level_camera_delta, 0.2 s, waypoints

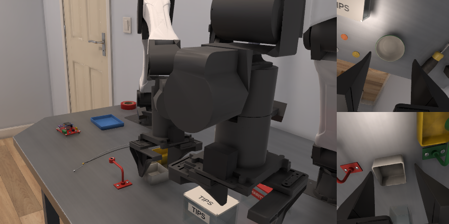R -21 343 639, 4 99 -12, 82 4 57, 75. L 113 243 345, -1 100 -1, 73 0 -68, 75. Camera 367, 1 31 95, 100 -3 0

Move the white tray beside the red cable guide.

R501502497499500500500 L500500500
